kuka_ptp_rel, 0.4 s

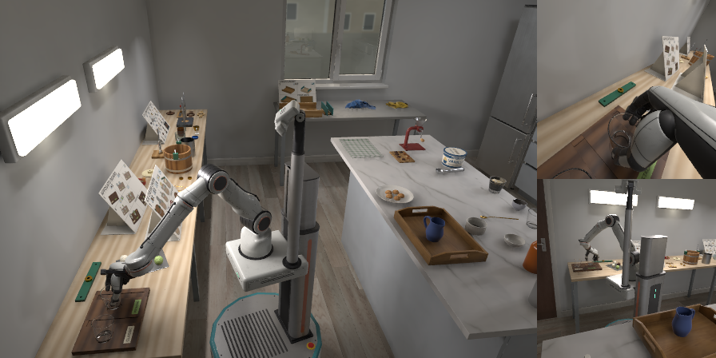R joints -20 31 99 -73 63 131, 718 64 100, 39 2 -92, 10 -100 1, 66, tips 21 22 176, 29 110 178, 5 108 177, -18 105 173, -38 122 156. Torso joints 472. Base. Camera 552 1334 1242, -34 -82 -47, -93 37 1

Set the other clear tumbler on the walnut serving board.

PTP_REL {A1 -0.20, A2 0.02, A3 0.29, A4 -0.36, A5 -0.35, A6 0.69}
GRIP(51.4)
